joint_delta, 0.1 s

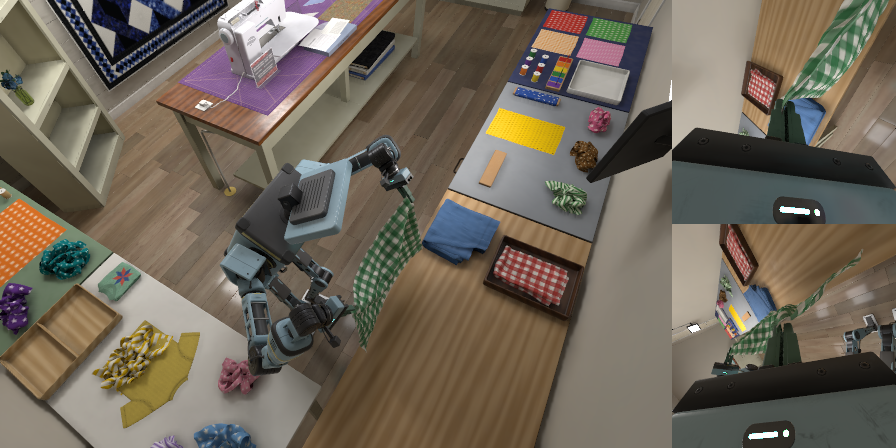R joints 115 47 -30 98 -75 101 82, 501 -240 420, 31 64 -71, -29 -64 -71, 2. L joints 132 54 -52 116 83 -101 -31, 498 255 421, 69 -14 -71, -72 -6 -69, 2. Torso joints 373. Base. Camera 764 -617 1576, -33 46 -82, 87 49 -8

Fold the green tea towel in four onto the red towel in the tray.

R500500500500500500501499 L500500500500500500499498
